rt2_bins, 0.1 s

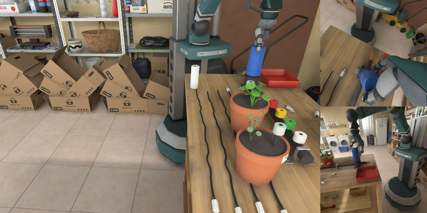R 624 -29 992, 46 -39 -80, -61 52 -60, 65, tips 13 4 124, 21 84 125, 3 85 125. Base. Camera 1338 -657 1249, -83 25 -50, 30 96 -1

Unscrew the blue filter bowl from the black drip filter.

0 127 128 128 128 129 153 123 128 128 128 128 128 128 128 128 128 128 128 128
